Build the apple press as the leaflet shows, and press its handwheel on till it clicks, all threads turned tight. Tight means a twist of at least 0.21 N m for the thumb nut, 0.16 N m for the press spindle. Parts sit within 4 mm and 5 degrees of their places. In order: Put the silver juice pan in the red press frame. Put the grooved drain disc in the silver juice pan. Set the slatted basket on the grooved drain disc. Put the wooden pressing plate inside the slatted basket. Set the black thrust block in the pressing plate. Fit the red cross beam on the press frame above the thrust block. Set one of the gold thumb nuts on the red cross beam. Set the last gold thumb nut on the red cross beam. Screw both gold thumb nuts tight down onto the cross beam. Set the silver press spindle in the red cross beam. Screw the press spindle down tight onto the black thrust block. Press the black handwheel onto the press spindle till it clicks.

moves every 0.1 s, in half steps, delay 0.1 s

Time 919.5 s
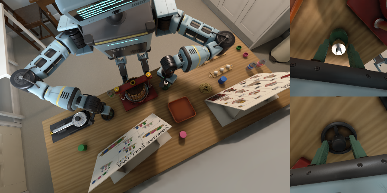C569 R418710302500600499401500514051e350629324 L518700349500600500421500562045e589648378

R499498498
hold
hold
R500498500500500500460 L500500500500500500460
R500500500500500500460 L500500500500500500460
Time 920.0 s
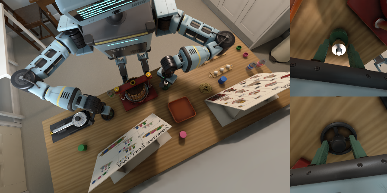C569 R418711302500600500401500514051e350629324 L518700349500600500421500562045e589647379

R500500500500500500460 L500500500500500500460
R500500500500500500468
hold
hold
R500486500 L500486500
R500462500 L500462500
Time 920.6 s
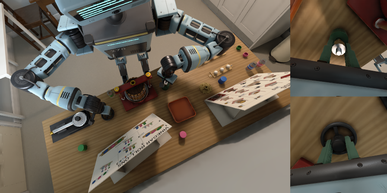C569 R418710302500600500401500514031e349629324 L518700349500600500421500562029e589647378

R500442500 L497440499
R500430500 L497428499
R504428500 L495426493
R510426498 L490428485
R519434494500484500500 L486442482502484499500
